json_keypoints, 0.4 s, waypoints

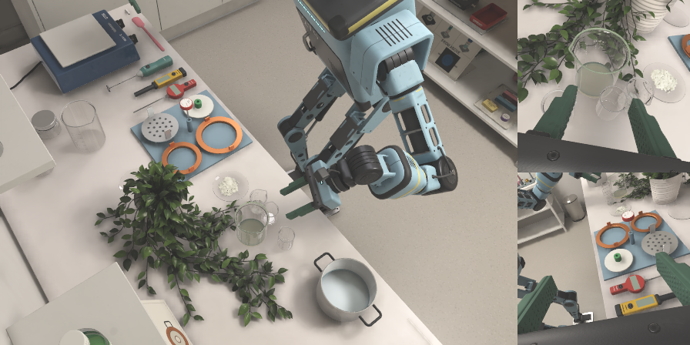R 535 -224 1157, -12 89 -44, 99 9 -8, 110. L 462 452 1014, 76 -22 -61, -27 -96 0, 58. Camera 815 905 2022, -27 -47 -84, -89 45 4
{"right": {"points": [549.0, -330.7, 1209.0, 470.0, -229.8, 1162.1, 599.0, -217.4, 1151.6]}, "left": {"points": [370.3, 478.1, 1087.1, 451.5, 414.9, 1014.0, 472.6, 489.7, 1014.1]}}

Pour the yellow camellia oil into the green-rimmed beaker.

{"right": {"points": [548.2, -330.4, 1208.7, 469.3, -229.5, 1161.6, 598.3, -217.4, 1151.0]}, "left": {"points": [374.9, 468.3, 1088.8, 449.5, 397.4, 1015.9, 478.0, 469.6, 1016.2]}}
